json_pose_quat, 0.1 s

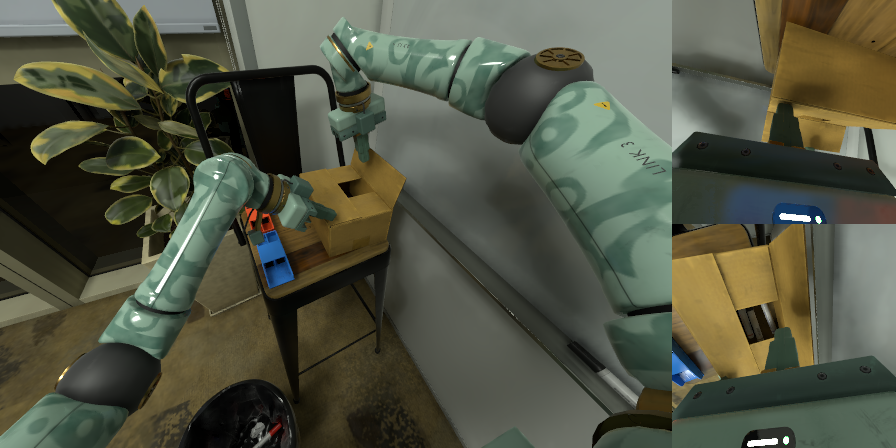R 677 -270 956, 3 -26 -97, 8 -96 26, 0. L 573 -144 892, 7 -79 -61, 100 8 1, 0. Base. Head -20 43. Camera 225 -29 1205, 69 -26 -68, -35 -94 0
{"right": {"position": [0.677, -0.270, 0.956], "rotation": [0.132, 0.990, 0.040, 0.009], "gripper": 0.000}, "left": {"position": [0.573, -0.144, 0.892], "rotation": [0.327, 0.611, 0.657, -0.297], "gripper": 0.000}, "base": [0.000, 0.000, 0.000], "head": [-0.358, 0.750]}

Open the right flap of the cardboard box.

{"right": {"position": [0.678, -0.270, 0.956], "rotation": [0.132, 0.990, 0.040, 0.008]}, "left": {"position": [0.577, -0.127, 0.893], "rotation": [0.326, 0.612, 0.656, -0.298]}}
